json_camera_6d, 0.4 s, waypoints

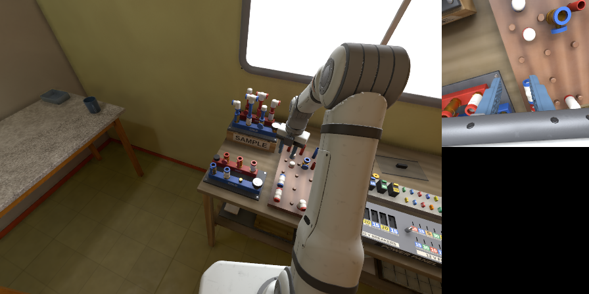R 272 23 839, 0 70 71, 83 40 -39, 39. Base. Camera 743, 0 -70 -72
{"arm": {"position": [0.272, 0.023, 0.839], "rotation": [0.564, -0.588, 0.580, 0.826, 0.405, -0.393], "gripper": 0.039}, "base": [0.000, 0.000, 0.000]}

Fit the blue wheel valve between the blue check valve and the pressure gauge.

{"arm": {"position": [0.385, 0.035, 0.883], "rotation": [0.715, -0.495, 0.494, 0.699, 0.511, -0.500], "gripper": 0.039}, "base": [0.000, 0.000, 0.000]}
